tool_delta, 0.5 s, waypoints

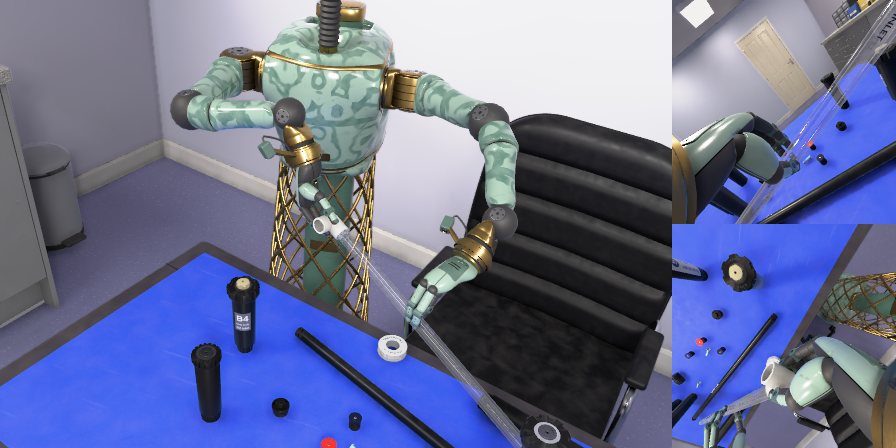R 25 605 893, 58 37 -73, -14 92 36, 18, tips 9 23 104, 18 51 105, 4 57 105. L 171 678 754, -34 93 -16, 59 34 73, 15, tips 12 -27 104, 18 -54 105, 3 -54 105. Camera 848, 3 56 83, 100 -6 0

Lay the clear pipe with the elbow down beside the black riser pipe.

R501500492501500501540t503479500i499526499m500526499 L500500500500500500486t501482493i499514495m501509496
